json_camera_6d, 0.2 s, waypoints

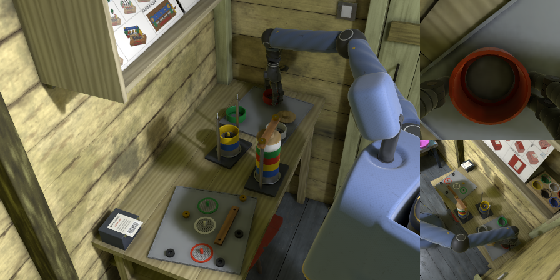R 324 -233 2386, 5 76 65, 30 61 -73, 94, tips 0 -60 176, 15 57 178, -15 56 178. Base. Camera 1432, -5 -76 -65
{"arm": {"position": [0.324, -0.233, 2.386], "rotation": [0.951, -0.239, 0.197, 0.305, 0.610, -0.731], "gripper": 0.094, "thumb": [0.000, -0.060, 0.176], "index": [0.015, 0.057, 0.178], "middle": [-0.015, 0.056, 0.178]}, "base": [0.000, 0.000, 0.000]}

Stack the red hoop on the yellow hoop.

{"arm": {"position": [0.324, -0.233, 2.386], "rotation": [0.954, -0.226, 0.198, 0.298, 0.612, -0.733], "gripper": 0.076, "thumb": [0.000, -0.047, 0.176], "index": [0.015, 0.045, 0.178], "middle": [-0.015, 0.044, 0.178]}, "base": [0.000, 0.001, 0.000]}
